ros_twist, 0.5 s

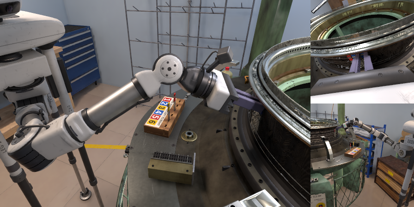R 929 307 1311, 73 57 -38, 61 -79 0, 11. Base. Camera 1046 -135 1575, -60 59 -53, 72 70 -4

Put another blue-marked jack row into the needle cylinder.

twist: {linear: {x: 0.000, y: 0.001, z: -0.012}, angular: {x: -0.02, y: 0.03, z: 0.00}}
gripper: {position: 0.000}
cmd_vel: {linear: {x: 0.000, y: 0.000}, angular: {z: 0.000}}
